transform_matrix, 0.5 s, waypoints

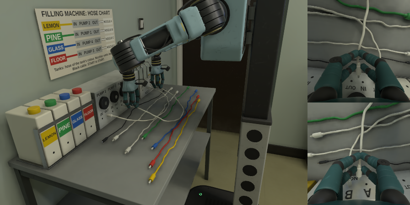R 459 -270 84, -6 0 -100, 12 99 0, 0, tips 19 -1 130, 19 8 131, -19 12 130, -19 -11 130. L 458 66 85, -6 0 -100, -13 99 0, 0, tips 19 4 131, 19 -6 132, -19 -12 131, -19 11 130. Base. Camera -72 954 501, 39 -84 -37, -91 -40 -5
right matrix: -0.991 0.122 -0.061 0.459 0.122 0.993 0.005 -0.270 0.062 -0.003 -0.998 0.084; gripper: 0.000; thumb: 0.019 -0.001 0.130; index: 0.019 0.008 0.131; middle: -0.019 0.012 0.130; ring: -0.019 -0.011 0.130
left matrix: -0.989 -0.134 -0.055 0.458 -0.134 0.991 -0.004 0.066 0.055 0.003 -0.998 0.085; gripper: 0.000; thumb: 0.019 0.004 0.131; index: 0.019 -0.006 0.132; middle: -0.019 -0.012 0.131; ring: -0.019 0.011 0.130
base: 0.000 0.000 0.000

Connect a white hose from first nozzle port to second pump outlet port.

right matrix: -0.998 -0.005 -0.055 0.498 -0.005 1.000 -0.001 -0.257 0.055 -0.001 -0.998 0.059; thumb: 0.018 0.030 0.106; index: 0.019 -0.037 0.090; middle: -0.019 -0.031 0.095; ring: -0.019 0.032 0.094
left matrix: -0.999 -0.009 -0.051 0.497 -0.009 1.000 -0.001 0.053 0.051 -0.001 -0.999 0.059; thumb: 0.019 -0.029 0.105; index: 0.019 0.039 0.088; middle: -0.019 0.032 0.093; ring: -0.019 -0.032 0.094
